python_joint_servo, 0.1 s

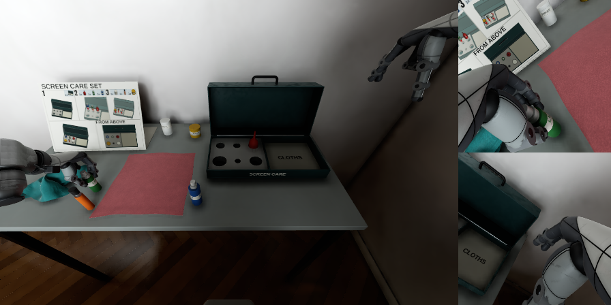R joints -2 131 20 118 111 -55 42, 538 -389 377, 0 0 -100, 100 0 0, 104, tips 9 -10 133, 26 112 135, 7 113 135, -11 43 71. L joints 74 109 -105 128 44 -30 66, 511 494 62, 0 0 -100, -100 0 0, 22, tips 15 -30 134, 26 -69 135, 7 -68 135, -11 -46 60. Torso joints 668. Base. Head 0 42. Camera 137 1 524, 74 0 -67, 0 -100 0
right.servo_j([-0.028, 2.293, 0.356, 2.053, 1.929, -0.953, 0.732])
right.gripper.move(0.104)
right.move_thumb(0.009, -0.010, 0.133)
right.move_index(0.026, 0.112, 0.135)
right.move_middle(0.007, 0.113, 0.135)
right.move_ring(-0.011, 0.043, 0.071)
left.servo_j([1.293, 1.894, -1.833, 2.236, 0.765, -0.521, 1.145])
left.gripper.move(0.022)
left.move_thumb(0.015, -0.030, 0.134)
left.move_index(0.026, -0.069, 0.135)
left.move_middle(0.007, -0.068, 0.135)
left.move_ring(-0.011, -0.046, 0.060)
torso.move(0.668)
base.move(0.000, 0.000, 0.000)
head.move(0.000, 0.733)

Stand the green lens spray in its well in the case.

right.move_ring(-0.011, 0.043, 0.072)
left.gripper.move(0.008)
left.move_thumb(0.016, -0.043, 0.130)
left.move_index(0.025, -0.063, 0.134)
left.move_middle(0.006, -0.060, 0.132)
head.move(0.000, 0.730)
